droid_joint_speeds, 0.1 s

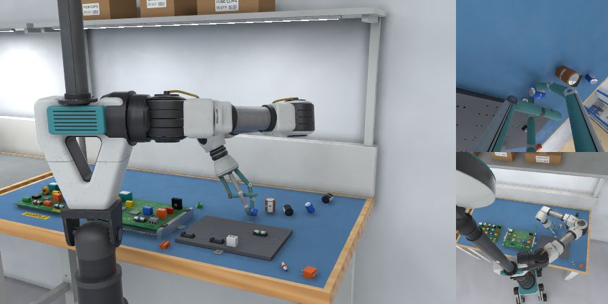R joints 82 63 -96 110 -110 104 -28, 389 -386 28, -15 -44 -88, -21 -86 47, 47, tips 0 53 154, 16 6 202, -17 7 201. Torso joints 379. Base. Camera -1045 -452 599, 97 9 -25, 8 -100 -2

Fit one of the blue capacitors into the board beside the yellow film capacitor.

[-0.06, -0.07, 0.23, -0.42, 0.72, -0.26, -0.95, 0.82, 0.000, 0.000, 0.000, 0.000, 0.000, 0.000, 0.000, 0.000, 0.000, 0.000, 0.000, 0.000, 0.00]
